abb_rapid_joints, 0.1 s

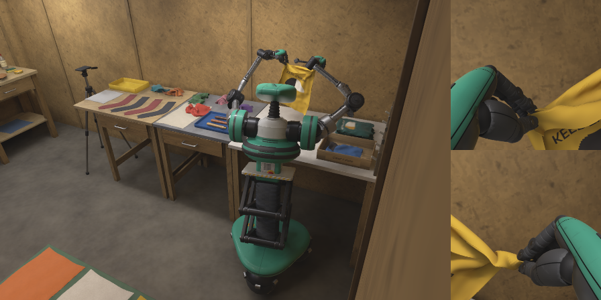R joints 138 48 -73 106 55 -93 62, 569 -186 451, 58 -8 -81, 79 -20 58, 0, tips 12 46 124, 23 49 125, 2 47 125, -13 47 122, -27 49 110. L joints 112 20 -42 73 65 -68 12, 672 24 452, 46 -37 -81, -67 46 -59, 0, tips 16 -37 125, 22 -52 126, 5 -51 127, -13 -47 122, -28 -49 109. Torso joints 140. Base. Camera -1577 -287 1164, 80 28 -53, 30 -95 -5
T_ROB_R: MoveAbsJ [137.5,48.0,-72.6,106.4,55.4,-92.9,62.4], vmax, fine, tool0;
T_ROB_R: g_MoveTo 0.0;
T_ROB_R: Set_thumb [11.9,46.1,123.5];
T_ROB_R: Set_index [22.5,49.3,125.4];
T_ROB_R: Set_middle [2.2,47.3,125.1];
T_ROB_R: Set_ring [-12.9,46.6,121.9];
T_ROB_R: Set_little [-27.1,49.3,109.6];
T_ROB_L: MoveAbsJ [112.2,20.1,-41.7,72.7,64.7,-68.3,11.9], vmax, fine, tool0;
T_ROB_L: g_MoveTo 0.0;
T_ROB_L: Set_thumb [15.7,-36.9,124.9];
T_ROB_L: Set_index [22.0,-52.0,126.2];
T_ROB_L: Set_middle [5.1,-51.4,126.6];
T_ROB_L: Set_ring [-12.9,-47.2,121.7];
T_ROB_L: Set_little [-27.9,-48.7,109.2];
Set_torso [140.5];
Set_base [0.0,0.0,0.0];

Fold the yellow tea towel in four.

T_ROB_R: Set_thumb [18.7,74.4,107.8];
T_ROB_R: Set_index [18.4,30.3,116.7];
T_ROB_R: Set_middle [4.7,39.0,120.5];
T_ROB_R: Set_ring [-12.8,47.1,121.9];
T_ROB_R: Set_little [-27.5,49.7,109.6];
T_ROB_L: Set_thumb [19.0,-69.9,109.3];
T_ROB_L: Set_index [18.8,-31.7,117.1];
T_ROB_L: Set_middle [4.8,-40.8,121.1];
T_ROB_L: Set_ring [-12.9,-47.4,121.7];
T_ROB_L: Set_little [-27.8,-49.0,109.2];
Set_base [-0.1,0.0,0.0];
